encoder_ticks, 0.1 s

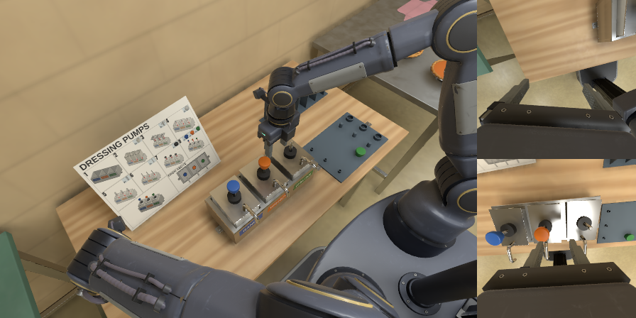R joints -29 40 0 91 -20 60 40, 456 -10 273, 0 1 -100, 0 -100 -1, 51. L joints 9 9 -25 101 -14 60 -47, 359 448 303, 0 0 -100, -35 -94 0, 110. Torso joints 588. Base. Camera 157 346 906, 45 -32 -83, -64 -76 -5
1714,2503,2045,3086,1826,2733,2507,51,2148,2155,1763,3193,1884,2735,1508,110,588,0,0,2048

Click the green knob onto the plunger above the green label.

1771,2435,2028,3187,1812,2682,2457,51,2148,2155,1763,3193,1884,2735,1508,110,588,0,0,2048
